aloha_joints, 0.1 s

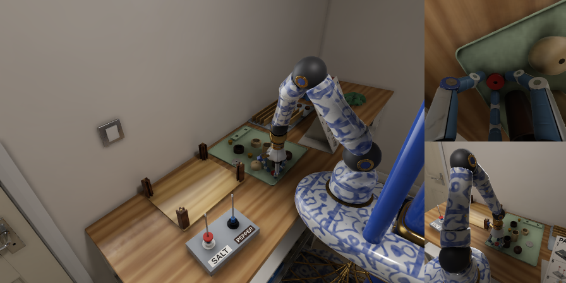R joints -30 32 -36 135 46 25 6, 379 -18 20, 0 -1 -100, 63 -78 1, 42, tips 0 -29 147, 25 14 147, -25 14 147. Torso joints 573. Base. Camera -47 794 812, 59 -58 -56, -72 -69 -6
[-0.517, 0.559, -0.631, 2.358, 0.796, 0.438, 0.106, 0.30, 0.000, -0.029, 0.147, 0.025, 0.014, 0.147, -0.025, 0.014, 0.147, 0.573, 0.000, 0.000, 0.000]

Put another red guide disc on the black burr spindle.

[-0.519, 0.557, -0.634, 2.358, 0.793, 0.440, 0.109, 0.25, 0.000, -0.023, 0.147, 0.020, 0.012, 0.147, -0.019, 0.011, 0.147, 0.573, 0.000, 0.000, 0.000]
